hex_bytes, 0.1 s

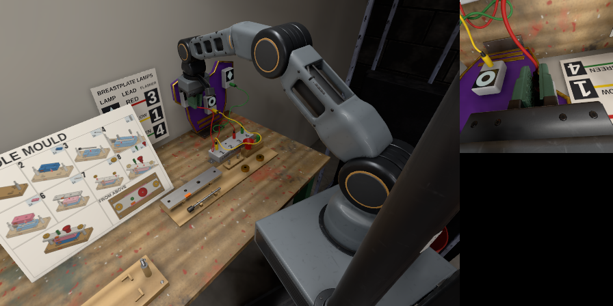R -133 420 802, -9 99 8, -69 0 -72, 11. Base. Camera 618, -1 63 78, 100 2 0

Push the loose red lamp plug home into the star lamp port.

800800800800800800BB1800800800
